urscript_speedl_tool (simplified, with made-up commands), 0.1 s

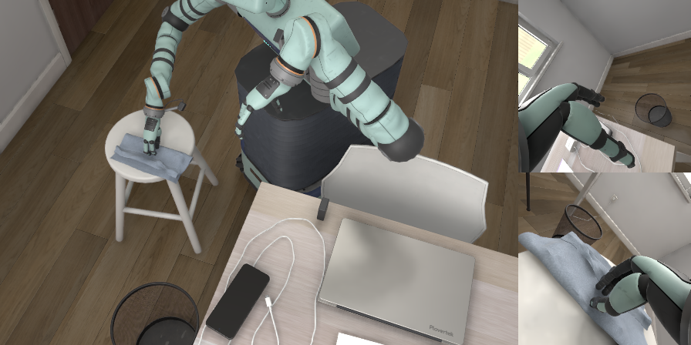R -331 1382 1011, -2 100 -7, -32 -7 -94, 13, tips 13 26 105, 18 52 106, 3 52 105. L 2 837 684, 0 100 0, 81 0 59, 81, tips 13 10 103, 18 -89 104, 3 -90 105. Camera 1846, 0 83 55, 100 0 0

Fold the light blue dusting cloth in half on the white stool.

right: speedl(in_tool([0.000, 0.005, 0.002, 0.00, 0.00, 0.00]), a=5)
right: rq_move(204)
right: set_thumb([0.001, -0.017, -0.001])
right: set_index([0.000, 0.019, 0.000])
right: set_middle([0.000, 0.020, -0.003])
left: speedl(in_tool([0.000, 0.000, 0.000, 0.00, 0.00, 0.00]), a=5)
left: rq_move(0)
left: set_thumb([0.000, 0.000, 0.000])
left: set_index([0.000, 0.000, 0.000])
left: set_middle([0.000, 0.000, 0.000])
